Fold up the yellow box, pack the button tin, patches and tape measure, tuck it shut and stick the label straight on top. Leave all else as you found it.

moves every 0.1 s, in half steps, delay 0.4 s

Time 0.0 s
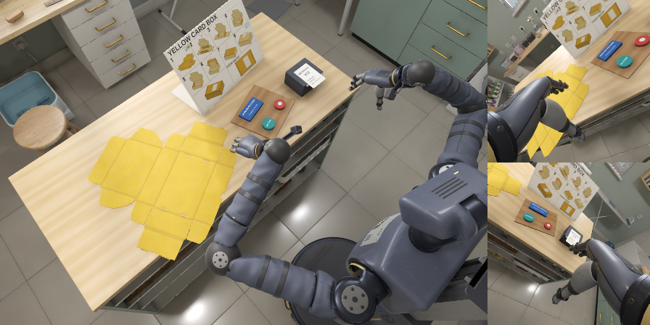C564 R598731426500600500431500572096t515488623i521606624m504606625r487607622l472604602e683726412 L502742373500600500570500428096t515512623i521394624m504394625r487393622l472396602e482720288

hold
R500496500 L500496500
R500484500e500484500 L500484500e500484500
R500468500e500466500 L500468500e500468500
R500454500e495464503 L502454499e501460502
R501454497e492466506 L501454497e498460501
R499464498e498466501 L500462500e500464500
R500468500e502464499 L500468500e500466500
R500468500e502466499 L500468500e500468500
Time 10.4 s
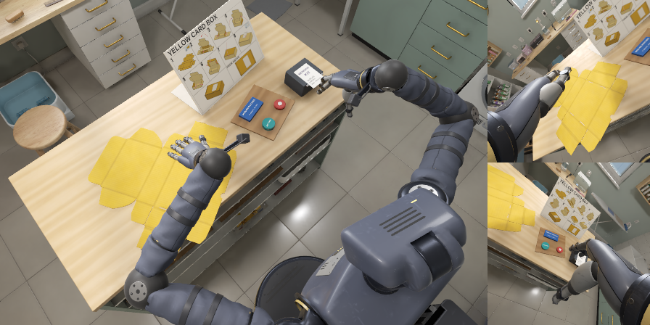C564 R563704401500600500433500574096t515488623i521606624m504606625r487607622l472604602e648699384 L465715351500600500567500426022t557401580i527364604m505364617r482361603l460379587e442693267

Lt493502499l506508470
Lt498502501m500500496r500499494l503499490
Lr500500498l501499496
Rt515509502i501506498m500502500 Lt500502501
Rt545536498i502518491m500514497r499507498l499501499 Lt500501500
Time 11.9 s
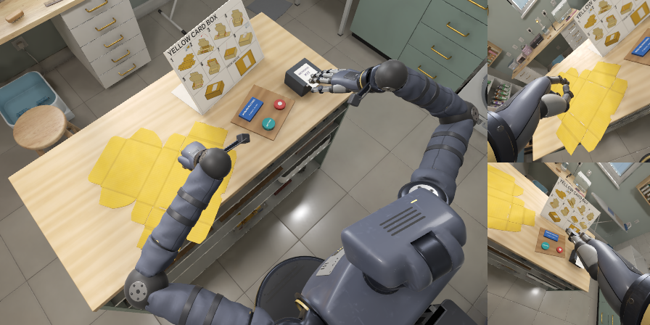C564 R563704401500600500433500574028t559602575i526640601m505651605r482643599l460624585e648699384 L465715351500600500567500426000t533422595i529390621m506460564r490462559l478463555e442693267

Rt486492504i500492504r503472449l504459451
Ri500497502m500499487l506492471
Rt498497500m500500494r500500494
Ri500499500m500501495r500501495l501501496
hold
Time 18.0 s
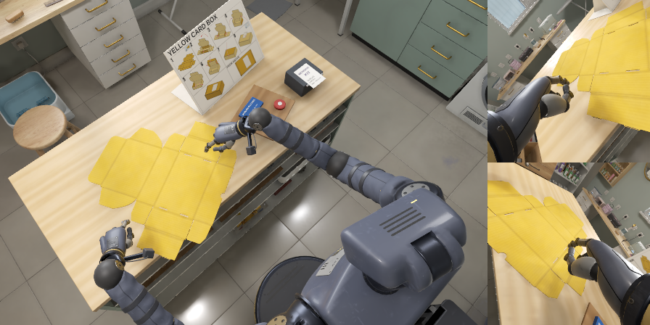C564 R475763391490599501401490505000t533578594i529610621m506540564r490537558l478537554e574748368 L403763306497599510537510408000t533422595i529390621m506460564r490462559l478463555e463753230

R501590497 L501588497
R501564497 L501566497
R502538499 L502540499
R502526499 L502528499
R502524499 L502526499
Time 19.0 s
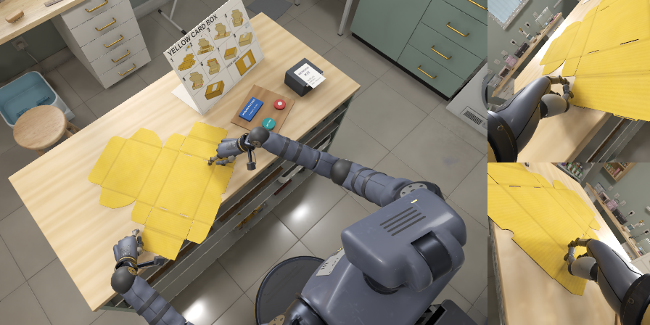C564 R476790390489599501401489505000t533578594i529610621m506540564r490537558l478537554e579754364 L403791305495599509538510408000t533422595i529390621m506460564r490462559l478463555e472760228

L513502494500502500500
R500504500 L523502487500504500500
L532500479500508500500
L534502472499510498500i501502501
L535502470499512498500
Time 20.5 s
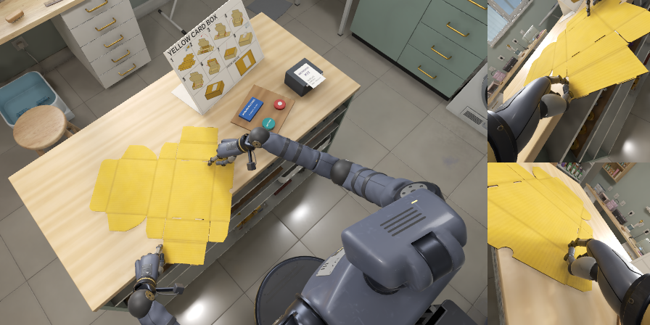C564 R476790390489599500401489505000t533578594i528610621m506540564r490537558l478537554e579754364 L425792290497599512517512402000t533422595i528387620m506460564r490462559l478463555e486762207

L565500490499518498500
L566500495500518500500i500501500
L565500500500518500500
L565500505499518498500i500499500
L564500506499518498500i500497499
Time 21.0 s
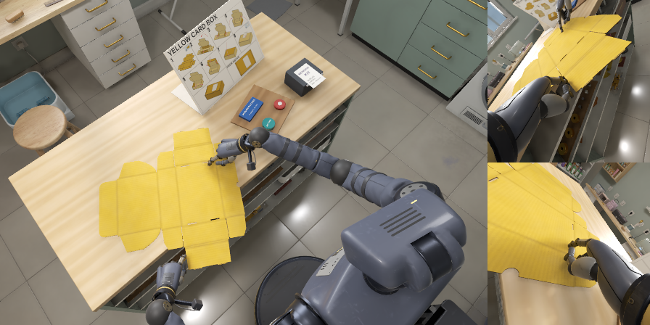C564 R475790390489599500401489505000t533578594i529610621m506540564r490537558l478537554e579755364 L444794285499599511500511401000t533422595i529393623m506460564r490462559l478463555e494761198

L558500507500516500500
L550500510500514500500e514506500
Ri501498501 L545500513501512497500i500497499
L543500515501512497500
Ri501497501 L543500515500512500500i500497499
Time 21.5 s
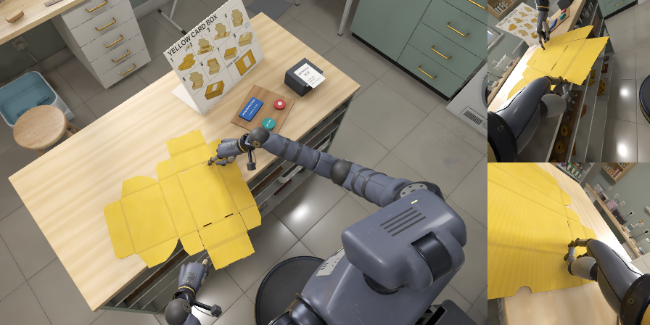C564 R475790390489599500401489505000t533578594i528610621m506540564r490537558l478537554e579755364 L462793285501599510483510402000t533422595i529393623m506460564r490462559l478463555e500760194

L539498512500510500500i500498499
L522486505500506500500i500498499
L503472498i500499499
Ri500498500 L491466494
L489468495
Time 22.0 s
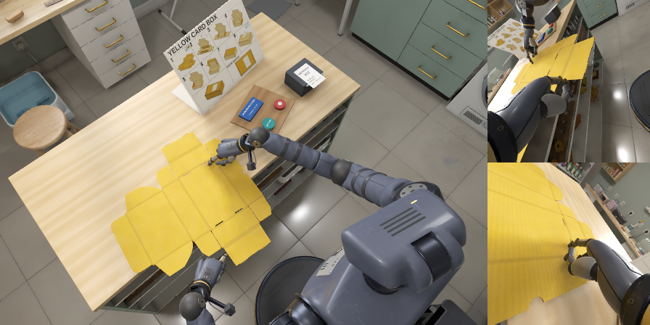C564 R475790390489599500401489505000t533578594i529610621m506540564r490537558l478537554e579755364 L474793289502599510472510405000t533422595i529390622m506460564r490462559l478463555e502762195

Ri499498501 L493480497i500501500
Ri499497501 Li500501501
hold
hold
R507476486 L457500500525502491500e511504502
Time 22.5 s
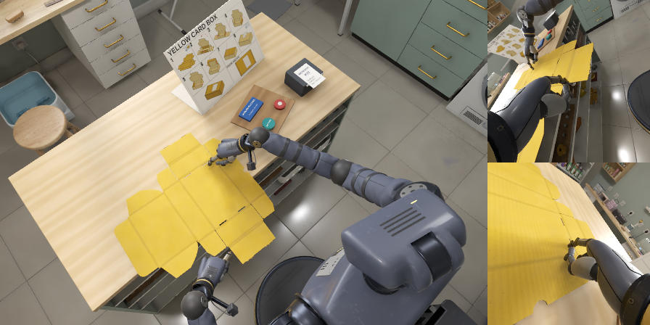C564 R475790390489599500401489505000t533578594i529610621m506540564r490537558l478537554e579755364 L475786288502599510470510405000t533422595i529389621m506460564r490462559l478463555e498760194

R515452464500504500500i500496502 L412500498551500483500e517510511
R524464427501508504500i500501500 L403506495560496482500e518520524
R536494395502510506500i500503499 L418514492561492484500e521530539
R543508380502512506500 L458530487558486486500e555536543
R542510386500512507500 L501548483556478490500e586536544
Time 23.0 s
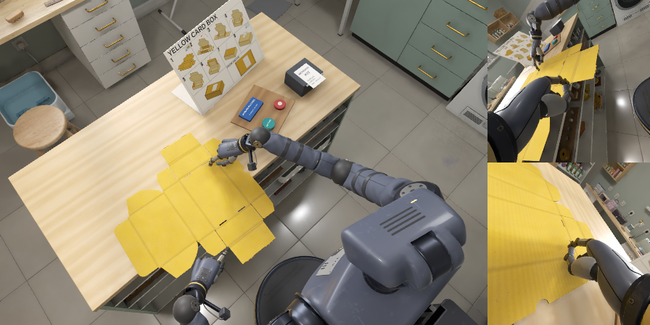C564 R477785387489599500401489506000t533578594i528607622m506540564r490537558l478537554e581756364 L466786289509595528471530409000t533422595i528390622m506460564r490462559l478463555e500761195

R528518419 L534566482554470491500e612530543
R515528457498504501500 L549578487551464493500e607518535
R504532485 L543586503544460497500e580510531
R501534497500500500500 L525584520534456501500e554510541
R500534500 L499558546520460501500e533514557
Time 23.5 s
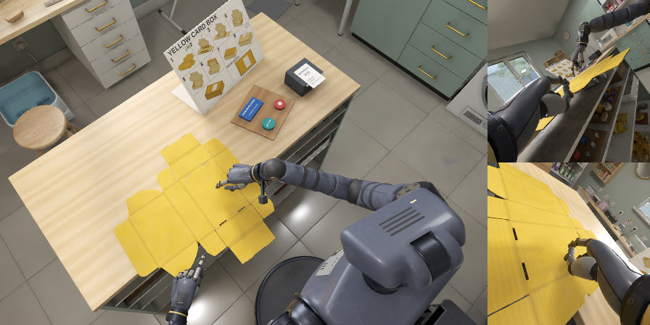C564 R487786359483598503403483516000t533578594i528610621m506540564r490537558l478537554e594768349 L458795287510564576491577437000t533422595i528390622m506460564r490462559l478463555e518770206

R503532501 L476526569508466502500e519516569
R501530502 L464508579501470502500e511514567
R499526503i501495503 L459502580500474500500e499510546
L465492564500482500500e492506520
Ri500492504 L474484541497488499500e493502504
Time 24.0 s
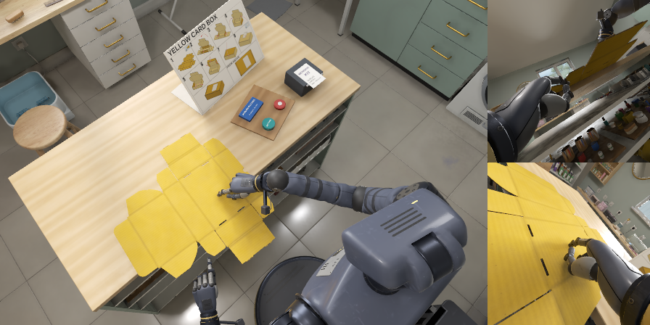C564 R487793357480598503403480517000t533578594i528614619m506540564r490537558l478537554e597770346 L460811296478540589510592461000t533422595i528390622m506460564r490462559l478463555e532773220

Ri500492504 L487486520e499500498
Ri500490504
Ri499488505
Ri499487505
Ri499487505 Li501499499
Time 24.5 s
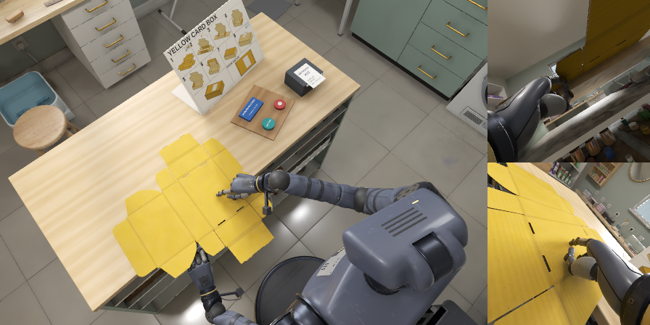C564 R487793357478598503404478517000t533578594i529617619m506540564r490537558l478537554e598770346 L453808310465541584516591462000t533422595i528390622m506460564r490462559l478463555e531775226

Ri499486505
L497502502i501499499
Ri499486505 L495502503
Ri499485505
Ri499484505 L497502502500500500500
L498502501
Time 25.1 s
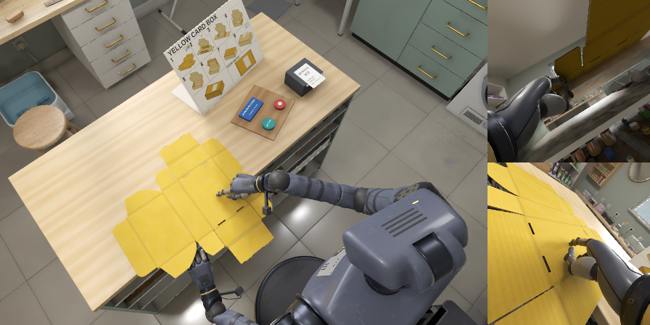C564 R487793357478597503404478517000t533578594i529615619m506540564r490537558l478537554e598770346 L453808310465541584516591462000t533422595i529390621m506460564r490462559l478463555e531775226

Ri499484505 Li499500500
L498498501
Ri499484506 L498484501497500499500
Ri499483506 L497468502493502497500
Ri499482506 L489464505491518497500i500499500
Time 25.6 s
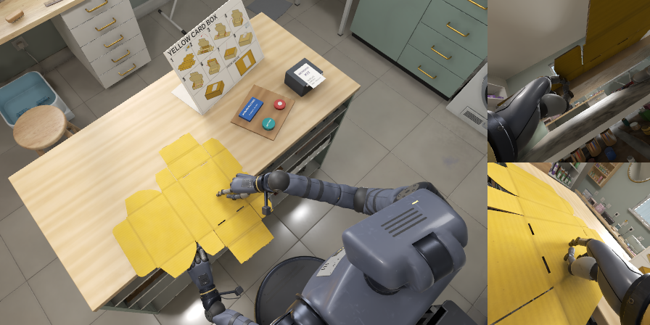C564 R486793357478597503404478517000t533578594i529614619m506540564r490537558l478537554e598770346 L452809310465541584516591463000t533422595i529390621m506460564r490462559l478463555e530775227

Ri499480506 L482464512488534496500
Ri499479506 L473466518486546497500i500496499e381488447
Ri499478506 L471470522485554496500e356478461
Ri499477506 L469472525482556498500
L471470529477554501500
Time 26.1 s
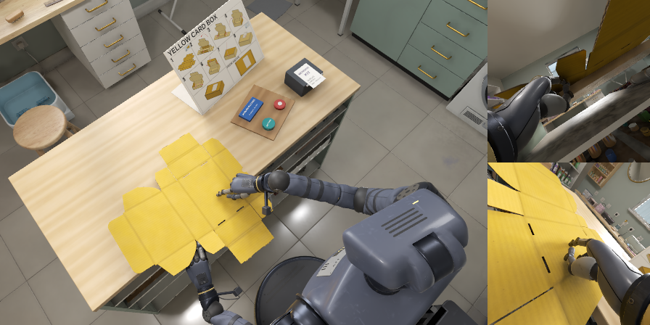C564 R487793357478597503404477517000t533578594i529614620m506540564r490537558l478537554e598770346 L451803310473546585513589456000t533422595i529394623m506460564r490462559l478463555e523774219

Ri500477506 L476464533473548503500i500492497
L483458535470538505500i501491496
Ri500477506 L499452539462522508500i501490496
Ri500476506 L518448546458508513500i501488495
L538460547467500512500i501489496
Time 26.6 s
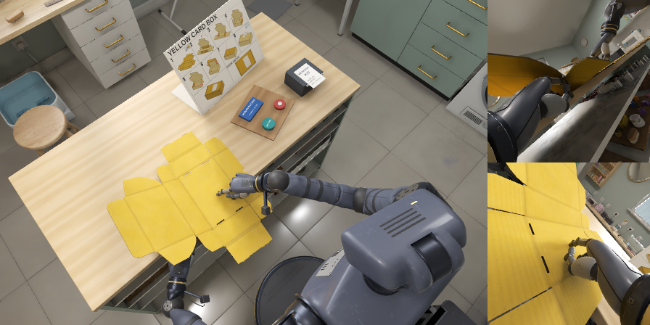C564 R486793357478597503404477517000t533578594i528612620m506540564r490537558l478537554e597770345 L446795316515561578487580441000t533422595i528395624m506460564r490462559l478463555e486766216

Ri500477506 L550480546483498507500i502489496
L551508545503500498500i502488495e512514514
L546526541519500492500i503487495
Ri500477505 L529526526516498495500i503491496
L507510507
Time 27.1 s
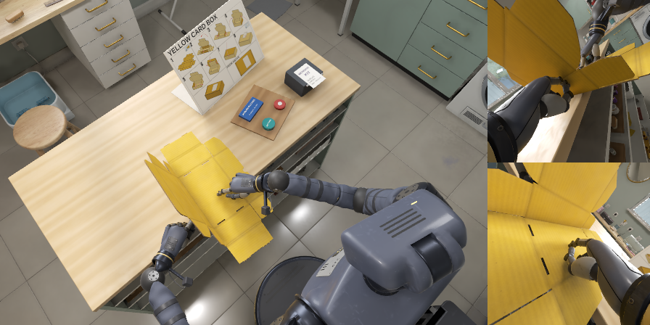C564 R486792357477597503404477517000t533578594i528610621m506540564r490537558l478537554e597770345 L449785325518583552472555422000t533422595i527395623m506460564r490462559l478463555e471756216

Ri500477505 L475492480495500503500i502497498
L449482459491502504500
Ri500477505 L444500448502500499500i501502501
L451526444513500494500i501506503
L474542438514502496500i501508504
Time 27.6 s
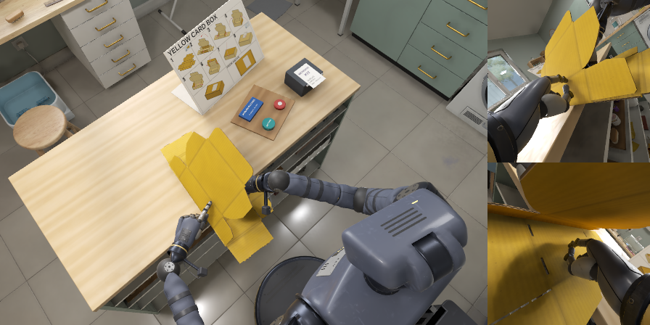C564 R486792357477597503404477517000t533578594i529610621m506540564r490537558l478537554e597770345 L456788331520578559474562426000t533422595i529381617m506460564r490462559l478463555e474759218

L496546433509502496500i501512506
L516544427504500499500i503514507
L529538421i503517509e535494441
Ri500478505 L546512414494502502500i499508504e537476415
L566496408486502504500i498503502e544460396
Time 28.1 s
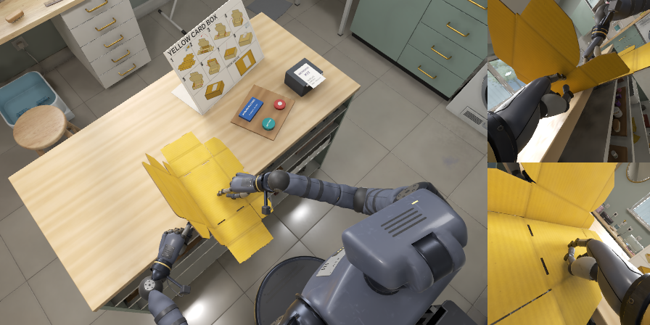C564 R486792357477597503404477517000t533578594i529610622m506540564r490537558l478537554e597770345 L444790316522574564476568431000t533422595i528373613m506460564r490462559l478463555e478760212

L577488406484500505500i499500500e551446389
L574486413484500505500
L544492447
L513500484
hold
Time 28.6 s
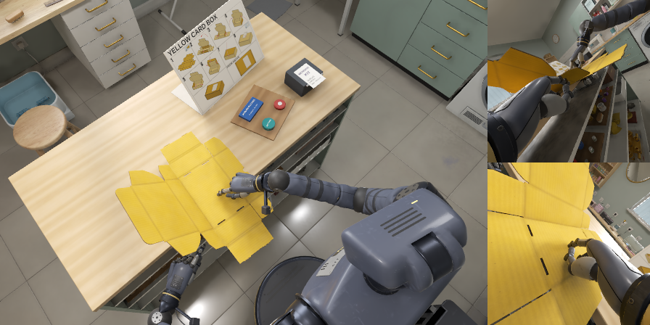C564 R486792357477597503404477517000t533578594i529610622m506540564r490537558l478537554e597770345 L457794292520577560474563427000t533422595i529391622m506460564r490462559l478463555e490752188

hold
R507502496i499478504 L543486532482498505500
R504476495500496486500 L585472559466494510500
R486472497500492486500 L587468560471494510500e418428489
R468476495498488487500i500495501e449476531 L571474549478496507500e410438512
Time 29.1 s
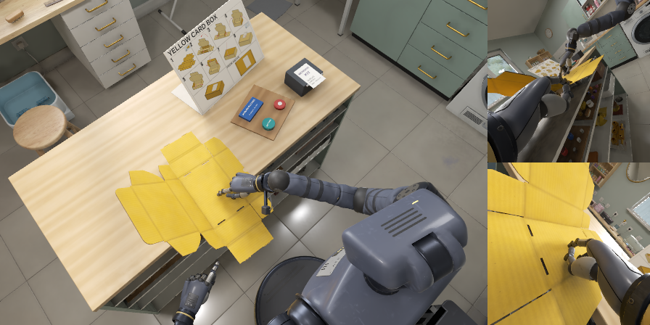C564 R486792357477597503404477518000t533578594i529610622m506540564r490537558l478537554e597770345 L465793282519581556473559424000t533422595i529390621m506460564r490462559l478463555e495747181

R458478492498486489500i500510499e445468541 L561478541483500507500e437478528
R463488491499486491500i500514498e458468542 L563482552481506508500e480546549
R475506495501490494500i500513497e475474535 L576486575477514508500e502608594
R487520499501494497500i500511497e491484523 L581492593476520511500e506622635
R497526502i500508498e500494507 L575500595476524511500e502602655
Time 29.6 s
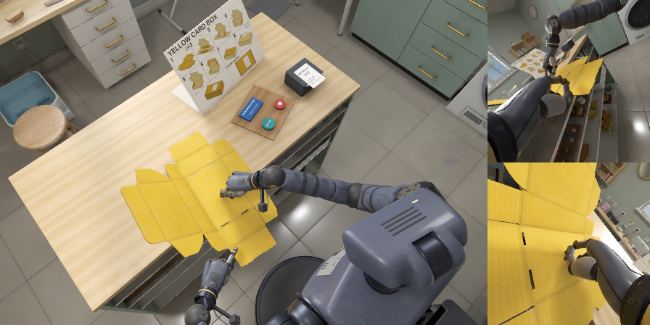C564 R482787356486599501402486511000t533578594i529590626m506540564r490537558l478537554e588765352 L483787294511593535472537411000t533422595i529390621m506460564r490462559l478463555e477734181

R498522501e504502499 L556512573481520508500e501564629
R501512497 L529524536491512504500
L509534506
R501504497 L499536496
Ri501500500 L498530497
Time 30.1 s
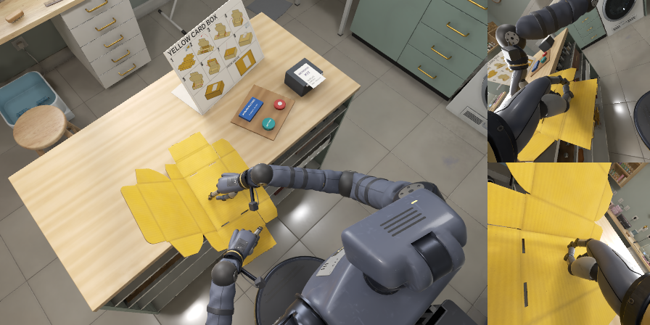C564 R478790355490599501401490505000t533578594i529610622m506540564r490537558l478537554e584762357 L503786315506599514455515412000t533422595i529390621m506460564r490462559l478463555e477760214

L498516501
hold
Ri501500499
hold
Ri501498500
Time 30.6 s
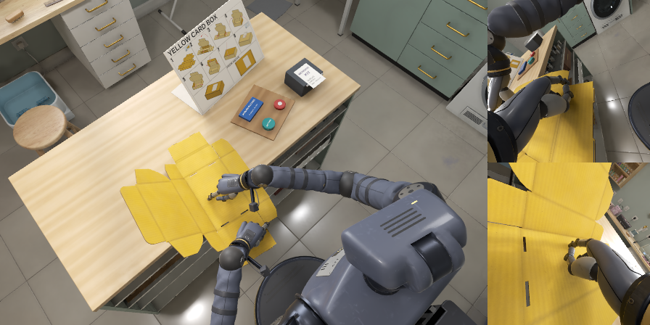C564 R478790355489599501401489505000t533578594i528611621m506540564r490537558l478537554e585762357 L505794317506599511452512413000t533422595i529390621m506460564r490462559l478463555e479762215

hold
L502498499
hold
Ri500497501
hold
hold
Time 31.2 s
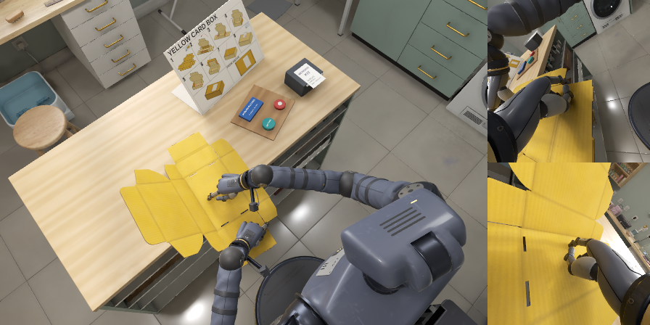C564 R478790355489599501401489505000t533578594i529611620m506540564r490537558l478537554e585762357 L505794317506599511452512413000t533422595i529390621m506460564r490462559l478463555e479762215

R503492501i501497502 L504500492
R507486503i501496502 L512500485
R512488507i500498501 L514500481
R516498509i499501500 L514500481
R512510507 L508500490
R504514502
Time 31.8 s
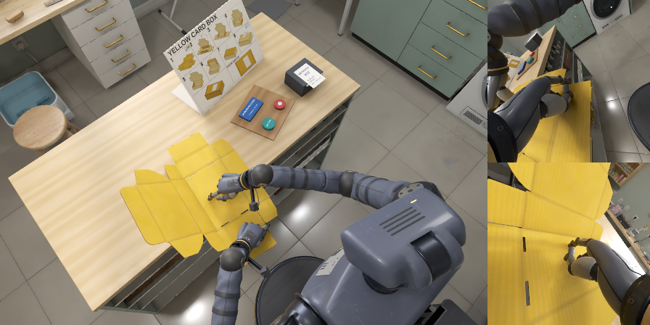C564 R478789355489599501401489505000t533578594i530608622m506540564r490537558l478537554e585762358 L506794316506599511452513413000t533422595i529390621m506460564r490462559l478463555e480761213

R500510500
L500500500
hold
hold
Ri500500499 L491500489
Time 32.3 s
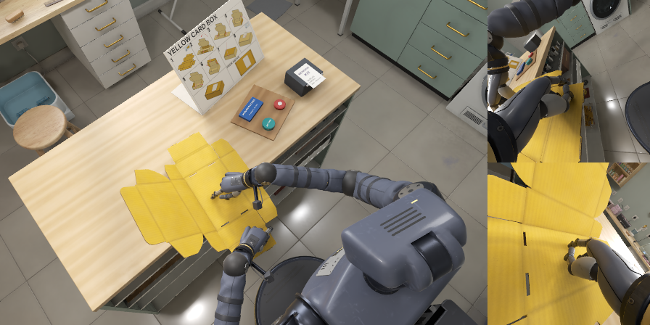C564 R480790356489599501401489505000t533578594i529610622m506540564r490537558l478537554e588762358 L508794313506599511452512413000t533422595i529390621m506460564r490462559l478463555e480761211

L481500479500498500500
L477500469500492500500
L477500462500490500500
Ri500498501 L477500458500488500500i499501500
L477500458500488500500
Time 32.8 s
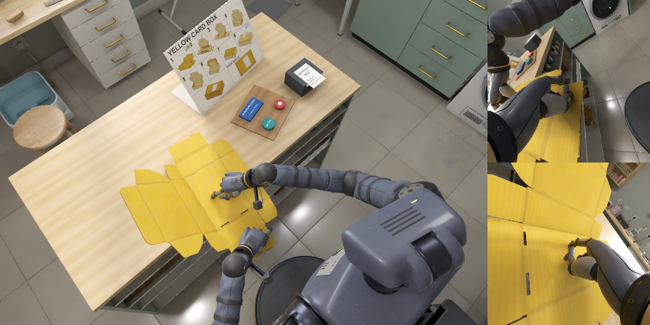C564 R481790356489599500401489505000t533578594i529611620m506540564r490537558l478537554e588762358 L506794311506599511453512413000t533422595i529390621m506460564r490462559l478463555e479759208

L472502454498486501500e503460443
L464502449500484500500e502450438
Ri500497502 L457500447500482500500i499501501
L454500449500482500500
Ri499496502 L452502453500482500500
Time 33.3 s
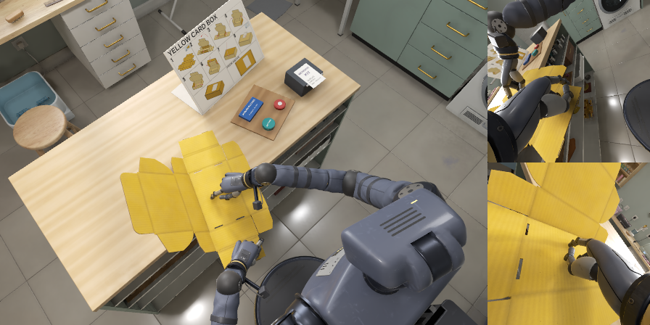C564 R480790356489599500401489505000t533578594i529612620m506540564r490537558l478537554e588762358 L499794299504599511463512408000t533422595i529390621m506460564r490462559l478463555e479749194

R499502503 L448502458498480501500
L446500462498480501500i500501500
Ri499496502 L442500467500482500500e495450474
Ri499495502 L438502471500482500500e497460481
Ri499496502 L436502475498480501500e497468488
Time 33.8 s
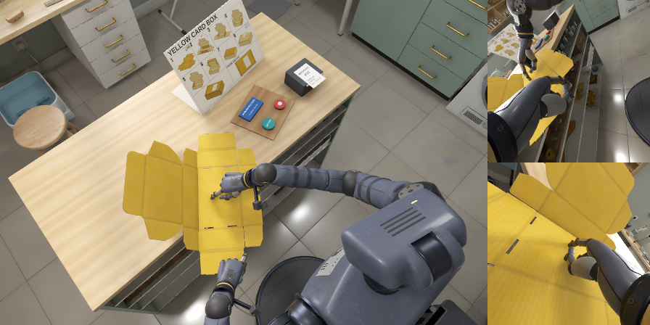C564 R480790356489599500401489505000t533578594i529611621m506540564r490537558l478537554e588762358 L486794286502599512480512403000t533422595i528390622m506460564r490462559l478463555e477732180

Ri499496501 L435500481498480501500
L435500485500480500500
L434500491500478500500i499500500
Ri499494502 L434500498498478501500
L432500506498480501500
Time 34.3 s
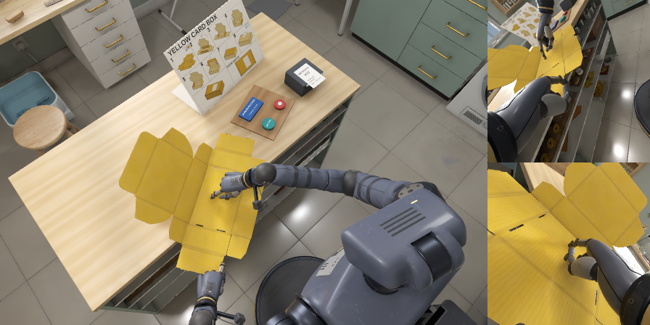C564 R480790356489599501401489505000t533578594i529611621m506540564r490537558l478537554e588762358 L469794278500599512498512401000t533422595i529391621m506460564r490462559l478463555e475720175

L433500511500480500500i500499500
L442500514501482502500
R502504499499500498500i501495502 L452500518501484502500i500498500
L457500519500484500500
L459496518500486500500
